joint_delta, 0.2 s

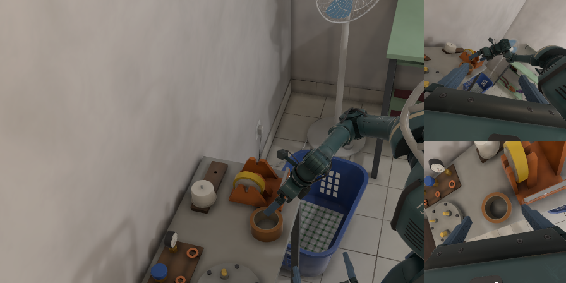R joints 35 50 -44 132 -146 98 86, 435 -228 134, 52 -9 -85, -45 -87 -19, 110. L joints 7 43 -3 129 -61 62 -32, 343 106 292, 7 -100 -7, -94 -9 32, 110. Torso joints 408. Base. Camera 461 837 1408, 10 -72 -69, -99 -5 -9

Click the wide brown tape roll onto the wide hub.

R481495433501389466470500
